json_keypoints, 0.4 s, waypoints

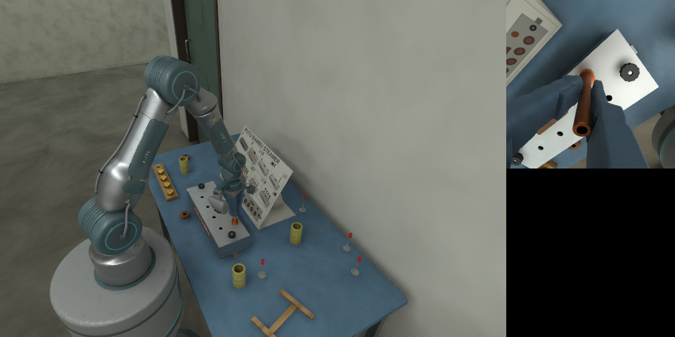R 444 127 142, 0 0 -100, -85 -52 0, 12. Base. Camera 87 -681 1009, 39 70 -60, 88 -47 1
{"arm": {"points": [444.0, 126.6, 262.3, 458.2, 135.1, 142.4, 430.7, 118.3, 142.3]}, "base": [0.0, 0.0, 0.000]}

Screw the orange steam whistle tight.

{"arm": {"points": [443.4, 129.7, 262.3, 453.7, 130.2, 142.3, 433.5, 128.7, 142.3]}, "base": [0.1, -0.8, 0.000]}
